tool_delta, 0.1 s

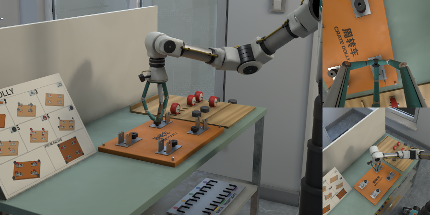R -15 582 1902, -1 100 0, -29 0 96, 14, tips 0 -14 199, 10 7 199, -12 8 199. Base. Camera 636, 0 27 96, 100 0 0

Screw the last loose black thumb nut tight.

R497500507500499583508t500499501i505503502m496501502
